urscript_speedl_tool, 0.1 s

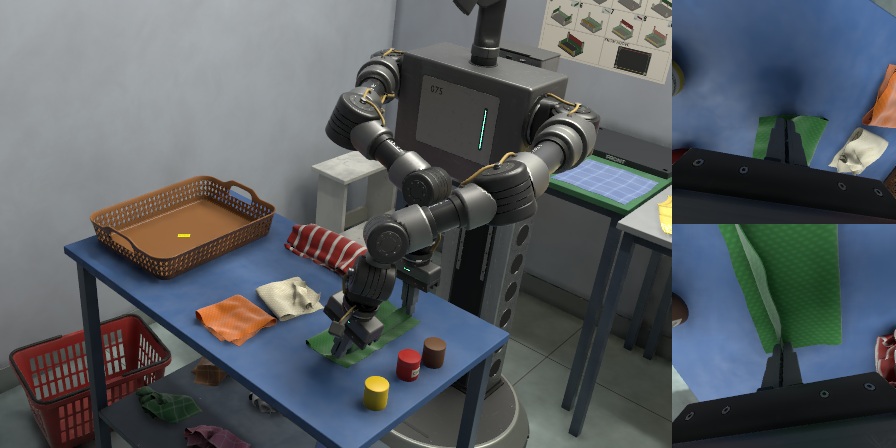R 220 919 1377, 0 100 0, -73 0 68, 2. L 68 917 1209, -22 95 21, -69 -31 65, 2. Base. Camera 947, 3 47 88, 100 -7 0

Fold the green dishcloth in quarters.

speedl(in_tool([0.000, 0.000, 0.000, 0.00, 0.00, 0.00]), a=5) # right
rq_move(255) # right
speedl(in_tool([0.000, 0.000, 0.000, 0.00, 0.00, 0.00]), a=5) # left
rq_move(255) # left
set_base([0.000, 0.000, 0.00])
